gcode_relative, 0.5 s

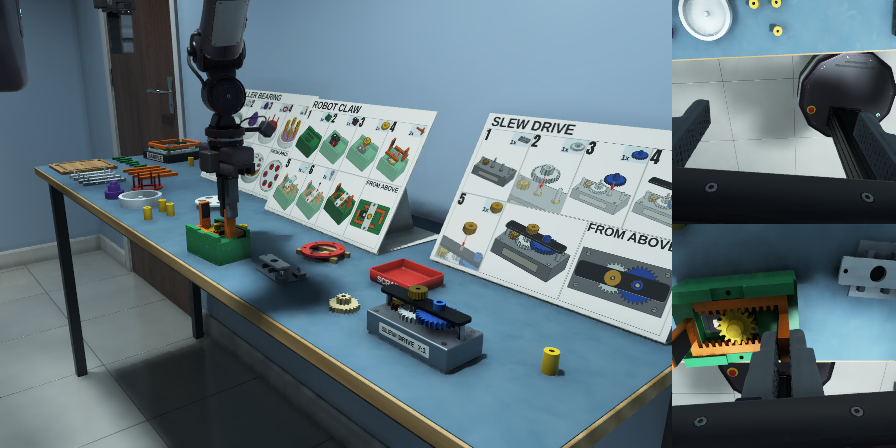R 439 32 96, -1 -1 -100, 22 -98 0, 8. L 348 376 383, 0 0 -100, 0 -100 0, 110. Base. Camera 82 -943 375, 49 82 -29, 86 -51 0

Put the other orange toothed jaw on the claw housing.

T1 G91 G1 X-0.1 Y-0.4 Z-1.6 A0.0 B0.0 C0.0 S0.4
